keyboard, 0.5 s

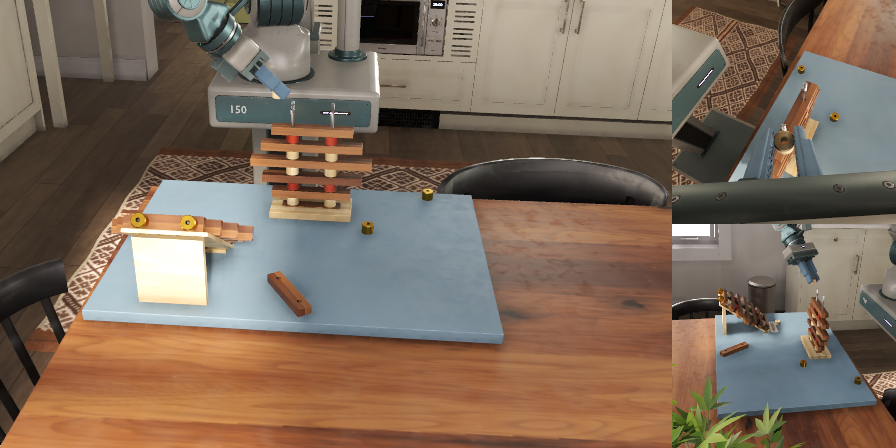R -85 388 1172, 63 71 31, 45 -1 -89, 19. Camera 1402, 1 48 88, 100 -3 0

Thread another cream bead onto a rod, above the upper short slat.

> d20 f7 w10 x19
